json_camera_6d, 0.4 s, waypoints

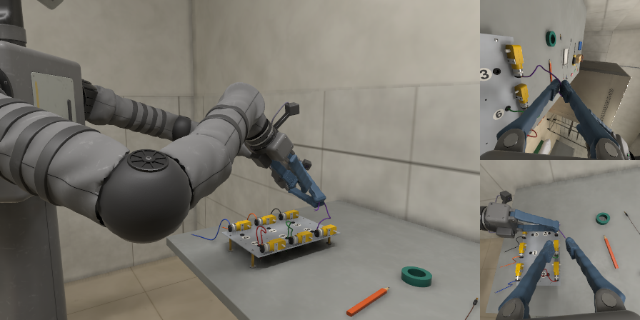R 138 53 794, 56 61 56, 60 17 -78, 26. L 202 104 873, 49 54 -69, 10 -82 -57, 1. Camera 402, 0 -99 -17
{"right": {"position": [0.138, 0.053, 0.794], "rotation": [0.572, -0.772, 0.276, 0.602, 0.168, -0.781], "gripper": 0.026}, "left": {"position": [0.202, 0.104, 0.873], "rotation": [0.868, -0.207, 0.451, 0.099, -0.819, -0.565], "gripper": 0.001}}

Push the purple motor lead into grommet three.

{"right": {"position": [0.152, 0.097, 0.810], "rotation": [0.610, -0.735, 0.297, 0.559, 0.134, -0.819], "gripper": 0.025}, "left": {"position": [0.203, 0.105, 0.873], "rotation": [0.869, -0.208, 0.450, 0.097, -0.819, -0.566], "gripper": 0.000}}
